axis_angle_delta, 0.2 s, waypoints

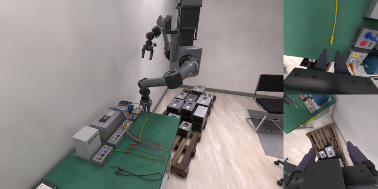R 312 -185 483, 18 5 -98, 61 -79 7, 94. L 395 217 108, -10 -17 -98, 84 -55 1, 25. Base. Camera 605 1297 817, -14 -88 -45, -99 17 -2

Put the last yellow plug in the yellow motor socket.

right position: 0.0 0.0 0.0
left position: 0.2 0.2 -1.0; rotation: -0.27 0.15 0.95 0.8
base: 0.0 0.0 0.0
